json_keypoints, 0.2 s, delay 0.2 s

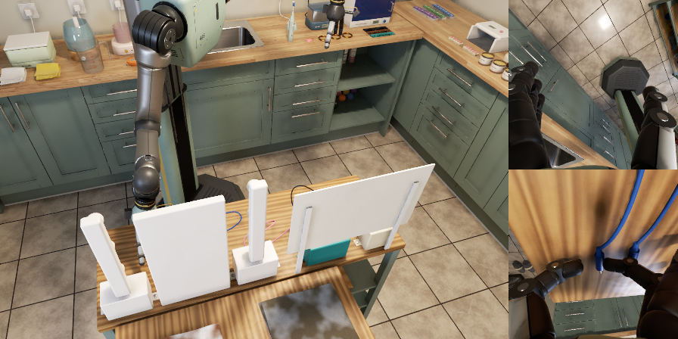R 205 -651 7, -11 -25 -96, 73 -67 9, 22, tips 0 -21 129, 23 102 130, 0 19 131, -23 102 129. L 501 418 276, 0 0 -100, 0 -100 0, 126, tips 0 76 145, 23 -74 147, 0 -74 147, -23 -74 147. Base. Camera 788 -1162 994, -27 67 -70, 92 39 1
{"right": {"points": [217.8, -621.1, 122.4, 189.3, -636.8, 5.0, 220.1, -665.0, 8.8], "thumb": [0.0, -20.7, 128.5], "index": [23.0, 102.3, 129.5], "middle": [0.0, 18.9, 130.6], "ring": [-23.0, 102.3, 129.2]}, "left": {"points": [501.4, 417.7, 395.6, 501.1, 344.5, 275.6, 501.1, 490.6, 275.5], "thumb": [0.0, 75.8, 144.9], "index": [23.0, -74.1, 146.5], "middle": [0.0, -74.1, 146.5], "ring": [-23.0, -74.1, 146.5]}, "base": [0.0, 0.0, 0.000]}

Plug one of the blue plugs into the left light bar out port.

{"right": {"points": [225.1, -627.3, 117.1, 189.3, -636.6, 1.0, 220.1, -664.8, 1.3], "thumb": [0.0, -20.2, 128.7], "index": [23.0, 102.5, 129.6], "middle": [0.0, 18.4, 130.5], "ring": [-23.0, 102.4, 129.1]}, "left": {"points": [501.0, 418.1, 395.6, 500.9, 344.9, 275.6, 500.9, 491.0, 275.5]}, "base": [0.0, 0.1, 0.000]}
